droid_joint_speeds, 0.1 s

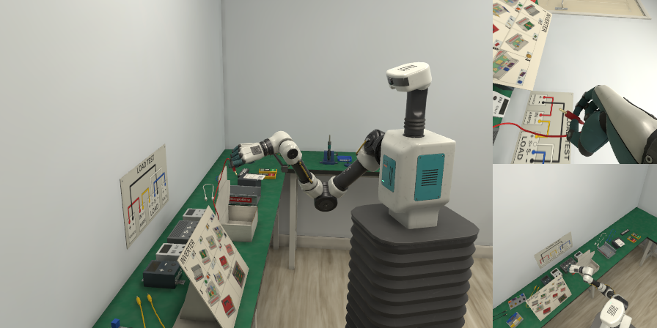R joints 26 29 127 24 -71 -42, 557 -327 394, 74 -43 -52, 62 74 28, 0, tips 17 36 106, 19 56 108, 6 45 63, -10 43 56, -22 42 51. Torso joints 391. Base. Camera 802 1320 920, -17 -94 -30, -98 19 -1

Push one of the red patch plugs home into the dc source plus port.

[-0.01, -0.20, 0.11, -0.14, -0.15, 0.25, 1.00, 0.000, 0.000, 0.000, 0.000, 0.000, 0.000, 0.000, 0.000, 0.000, 0.000, 0.000, 0.000, 0.000, 0.000, 0.000, 0.000, 0.000, 0.000, 0.00]
